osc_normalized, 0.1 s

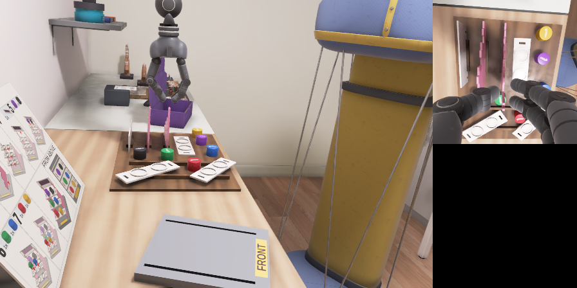R 557 -413 964, -4 3 -100, -82 57 5, 15, tips 0 -19 176, 15 18 178, -15 18 178. Base. Camera 1211 424 1198, -69 -64 -34, -71 70 10

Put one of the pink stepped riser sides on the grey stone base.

[0.000, 0.006, -0.052, 0.000, 0.000, 0.000, 0.80, 0.000, 0.000, 0.000, 0.000, 0.000, 0.000, 0.000, 0.000, 0.000, 0.000, 0.000, 0.000]
